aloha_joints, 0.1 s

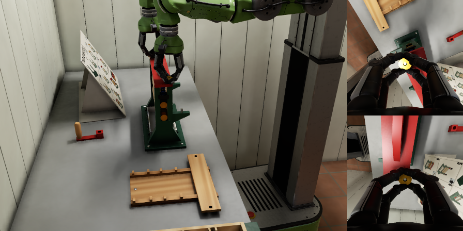R joints -16 24 14 81 105 165 119, 550 -67 262, 0 0 -100, 100 3 0, 0, tips 20 -7 147, 18 4 144, -18 9 147, -18 -1 144. L joints -2 -10 85 26 135 124 -71, 536 185 262, 2 3 -100, 86 -50 0, 0, tips 20 3 145, 18 -11 146, -18 -4 145, -18 8 146. Torso joints 840. Base. Camera 785 1318 763, -20 -85 -49, -97 23 -1
[-0.041, -0.176, 1.487, 0.449, 2.361, 2.163, -1.246, 0.00, 0.020, 0.003, 0.145, 0.018, -0.011, 0.146, -0.018, -0.004, 0.145, -0.018, 0.008, 0.146, -0.271, 0.417, 0.242, 1.406, 1.830, 2.880, 2.072, 0.00, 0.020, -0.007, 0.147, 0.018, 0.004, 0.144, -0.018, 0.009, 0.147, -0.018, -0.001, 0.144, 0.840, 0.000, 0.000, 0.000]

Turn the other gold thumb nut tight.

[-0.041, -0.178, 1.490, 0.449, 2.360, 2.164, -1.247, 0.00, 0.016, 0.002, 0.145, 0.019, 0.001, 0.141, -0.018, -0.005, 0.145, -0.018, -0.004, 0.141, -0.272, 0.390, 0.300, 1.368, 1.858, 2.850, 1.954, 0.00, 0.018, -0.003, 0.144, 0.018, 0.006, 0.144, -0.018, -0.008, 0.139, -0.018, -0.001, 0.144, 0.840, 0.000, 0.000, 0.000]
